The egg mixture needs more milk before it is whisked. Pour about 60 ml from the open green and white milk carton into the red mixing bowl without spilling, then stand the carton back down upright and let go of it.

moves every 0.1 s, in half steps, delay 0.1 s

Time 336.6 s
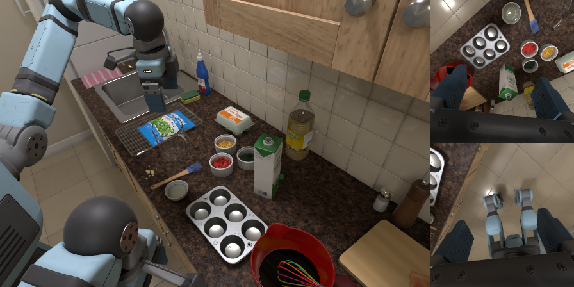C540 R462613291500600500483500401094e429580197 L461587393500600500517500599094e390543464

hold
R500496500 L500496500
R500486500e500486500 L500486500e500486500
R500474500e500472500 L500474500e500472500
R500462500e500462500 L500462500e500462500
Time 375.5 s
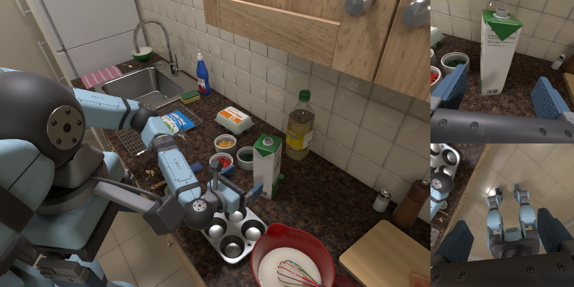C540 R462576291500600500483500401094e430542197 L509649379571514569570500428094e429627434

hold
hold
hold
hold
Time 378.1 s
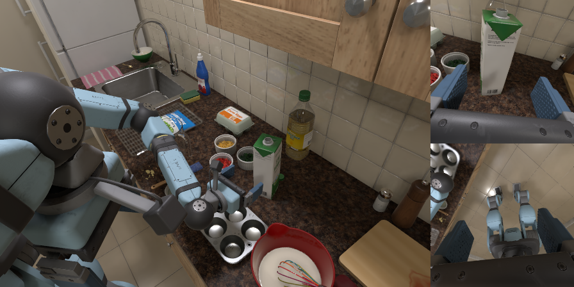C540 R462576291500600500483500401094e430542197 L509649379571514569570500428094e429627434

done
